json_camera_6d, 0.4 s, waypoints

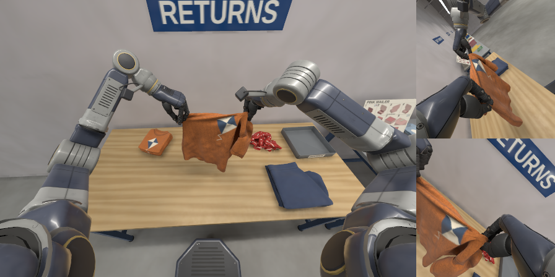R 151 -84 525, -1 59 81, -14 -80 58, 0, tips 14 39 125, 25 49 125, 6 49 125, -10 43 56, -22 42 51. L -111 -70 540, 9 66 74, -100 3 9, 0, tips 13 -39 125, 24 -47 125, 6 -52 126, -10 -43 56, -22 -42 51. Base. Head 0 49. Camera 1684, 0 -66 -75
{"right": {"position": [0.151, -0.084, 0.525], "rotation": [-0.990, 0.105, -0.091, -0.138, -0.802, 0.581], "gripper": 0.000, "thumb": [0.014, 0.039, 0.125], "index": [0.025, 0.049, 0.125], "middle": [0.006, 0.049, 0.125], "ring": [-0.010, 0.043, 0.056], "little": [-0.022, 0.042, 0.051]}, "left": {"position": [-0.111, -0.070, 0.540], "rotation": [-0.035, 0.748, -0.663, -0.996, 0.031, 0.087], "gripper": 0.000, "thumb": [0.013, -0.039, 0.125], "index": [0.024, -0.047, 0.125], "middle": [0.006, -0.052, 0.126], "ring": [-0.010, -0.043, 0.056], "little": [-0.022, -0.042, 0.051]}, "base": [0.000, 0.000, 0.000], "head": [-0.001, 0.851]}

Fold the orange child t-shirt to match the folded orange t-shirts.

{"right": {"position": [0.155, -0.083, 0.525], "rotation": [-0.991, 0.102, -0.092, -0.136, -0.803, 0.581], "gripper": 0.000, "thumb": [0.021, 0.083, 0.099], "index": [0.016, 0.029, 0.114], "middle": [0.004, 0.030, 0.112], "ring": [-0.011, 0.043, 0.056], "little": [-0.021, 0.041, 0.052]}, "left": {"position": [-0.107, -0.070, 0.539], "rotation": [-0.036, 0.749, -0.662, -0.996, 0.028, 0.086], "gripper": 0.000, "thumb": [0.021, -0.083, 0.100], "index": [0.016, -0.028, 0.115], "middle": [0.004, -0.030, 0.113], "ring": [-0.011, -0.043, 0.056], "little": [-0.021, -0.041, 0.051]}, "base": [0.000, 0.000, 0.000], "head": [0.002, 0.851]}
